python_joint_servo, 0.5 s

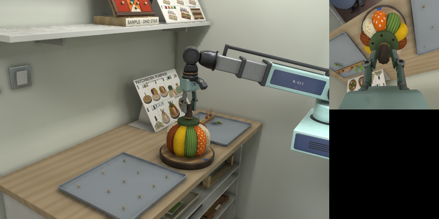R joints -32 102 79 79 0 -102 -126, 564 318 233, -1 0 -100, 37 93 0, 37. Torso joints 666. Base. Camera -81 1462 661, 53 -79 -32, -82 -56 2
arm.servo_j([-0.553, 1.774, 0.079, 0.079, 0.001, -1.780, -2.207])
arm.gripper.move(0.037)
torso.move(0.666)
base.move(0.000, 0.000, 0.000)

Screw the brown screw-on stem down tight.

arm.servo_j([-0.553, 1.775, 0.079, 0.079, 0.001, -1.777, -2.555])
